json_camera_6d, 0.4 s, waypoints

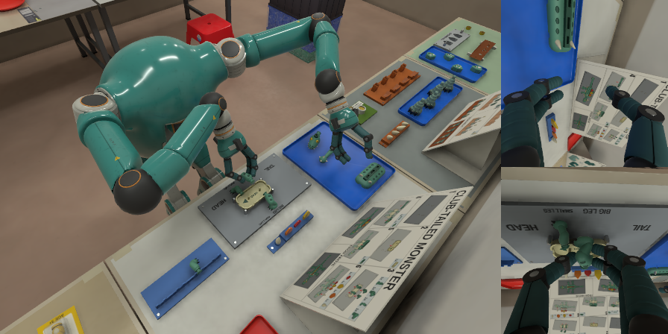R -15 24 866, 36 79 50, 68 -59 44, 19, tips 0 -18 146, 12 18 147, -12 18 147. L 316 -33 851, 40 91 13, 54 -12 -84, 64, tips 0 41 145, 12 -40 146, -12 -40 146. Base. Camera 777, 3 -61 -79
{"right": {"position": [-0.015, 0.024, 0.866], "rotation": [-0.640, -0.177, 0.748, 0.679, -0.586, 0.442], "gripper": 0.019, "thumb": [0.000, -0.018, 0.146], "index": [0.012, 0.018, 0.147], "middle": [-0.012, 0.018, 0.147]}, "left": {"position": [0.316, -0.033, 0.851], "rotation": [0.743, -0.404, 0.534, 0.537, -0.118, -0.835], "gripper": 0.064, "thumb": [0.000, 0.041, 0.145], "index": [0.012, -0.040, 0.146], "middle": [-0.012, -0.040, 0.146]}, "base": [0.000, 0.000, 0.000]}

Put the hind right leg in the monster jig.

{"right": {"position": [-0.008, 0.023, 0.893], "rotation": [-0.641, -0.177, 0.747, 0.676, -0.591, 0.440], "gripper": 0.004, "thumb": [0.000, -0.014, 0.144], "index": [0.012, 0.014, 0.145], "middle": [-0.012, 0.012, 0.145]}, "left": {"position": [0.316, -0.033, 0.851], "rotation": [0.743, -0.403, 0.534, 0.536, -0.118, -0.836], "gripper": 0.064, "thumb": [0.000, 0.041, 0.145], "index": [0.012, -0.040, 0.146], "middle": [-0.012, -0.040, 0.146]}, "base": [0.000, 0.000, 0.000]}
